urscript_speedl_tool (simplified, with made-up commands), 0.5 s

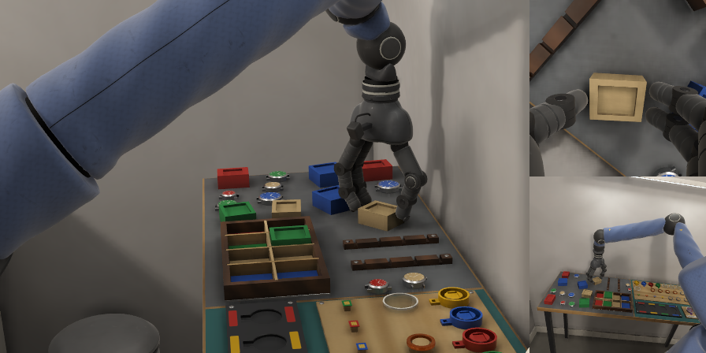R 170 512 1381, -1 100 0, -73 0 68, 65, tips 0 -44 177, 15 43 178, -15 43 178. Base. Camera 550, -1 32 95, 100 5 0

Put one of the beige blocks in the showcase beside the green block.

speedl(in_tool([-0.001, -0.001, -0.005, 0.00, 0.00, 0.00]), a=5)
rq_move(185)
set_thumb([0.000, 0.019, -0.003])
set_index([0.000, -0.014, -0.002])
set_middle([0.000, -0.014, -0.002])
set_base([0.000, 0.000, 0.000])
